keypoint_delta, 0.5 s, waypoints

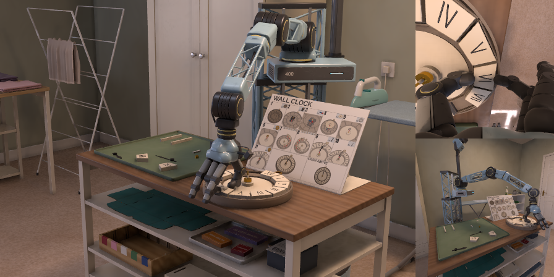R 52 669 1834, -4 100 -2, -70 -4 -71, 36, tips 0 -32 157, 30 113 166, 0 28 158, -30 112 166. Base. Camera 708, 0 26 97, 100 0 0

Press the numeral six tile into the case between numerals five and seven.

R500506499497499499503501505t500499500i500501500m500499500r500502499 B500500500
